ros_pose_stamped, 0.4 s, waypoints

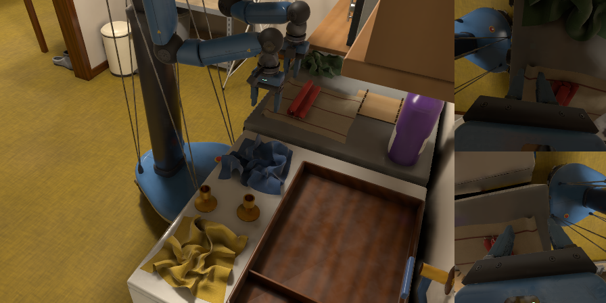R 408 -130 889, 0 0 -100, -100 0 0, 69. L 413 106 889, 0 -1 -100, 100 -1 0, 27. Base. Camera 757 -1108 1610, -33 66 -67, 89 45 0
right_pose: {position: {x: 0.4082, y: -0.1299, z: 0.8893}, orientation: {x: 0.705, y: -0.709, z: 0.002, w: 0.000}}
right_gripper: {position: 0.0689}
left_pose: {position: {x: 0.4130, y: 0.1060, z: 0.8890}, orientation: {x: 0.712, y: 0.703, z: -0.002, w: 0.002}}
left_gripper: {position: 0.0272}
base: {forward: 0.0000, left: 0.0000, turn_left: 0.000}

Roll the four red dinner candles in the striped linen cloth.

right_pose: {position: {x: 0.4052, y: -0.1290, z: 0.8706}, orientation: {x: 0.705, y: -0.709, z: 0.002, w: 0.000}}
right_gripper: {position: 0.0609}
left_pose: {position: {x: 0.4114, y: 0.1060, z: 0.8704}, orientation: {x: 0.711, y: 0.703, z: -0.002, w: 0.003}}
base: {forward: 0.0000, left: 0.0001, turn_left: 0.000}
